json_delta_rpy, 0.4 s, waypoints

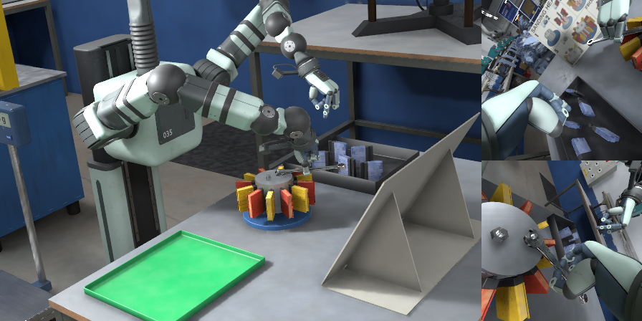R 520 43 105, 10 14 -99, -48 87 7, 3, tips 15 27 90, 15 48 91, 5 37 53, -8 36 47. L 446 246 180, 0 1 -100, -100 3 0, 0, tips 18 -37 68, 15 -40 105, 5 -37 63, -8 -33 56. Base. Camera 1416 -1276 784, -60 71 -37, 79 61 -9

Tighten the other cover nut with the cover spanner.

{"right": {"position": {"x": 2.9, "y": -4.9, "z": 0.3}, "rotation": {"roll": -0.1, "pitch": 0.1, "yaw": -4.0}, "grip": 0.00, "thumb": {"thumb_x": 1.4, "thumb_y": 10.2, "thumb_z": -4.3}, "index": {"index_x": 2.0, "index_y": -9.9, "index_z": -6.0}, "middle": {"middle_x": 0.0, "middle_y": 0.0, "middle_z": -0.1}, "ring": {"ring_x": 0.1, "ring_y": -0.8, "ring_z": 0.7}}, "left": {"position": {"x": -0.1, "y": 0.0, "z": 0.0}, "thumb": {"thumb_x": 0.0, "thumb_y": -0.1, "thumb_z": 0.0}, "index": {"index_x": 0.0, "index_y": -0.1, "index_z": 0.1}, "middle": {"middle_x": -0.4, "middle_y": 0.8, "middle_z": 0.8}, "ring": {"ring_x": 0.0, "ring_y": 0.0, "ring_z": -0.1}}, "base": {"forward": 0.1, "left": 0.0, "turn_left": 0.0}}
